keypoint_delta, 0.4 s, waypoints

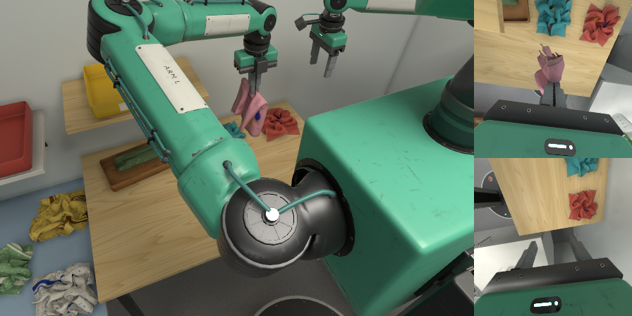R 260 522 848, 0 100 1, -39 -1 92, 68. L 53 547 769, 0 100 -1, 93 0 37, 2. Base. Camera 921, 0 74 67, 100 -1 0

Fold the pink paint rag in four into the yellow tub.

R505500500499500501499500501 L505499500495500499503500502 B500499499
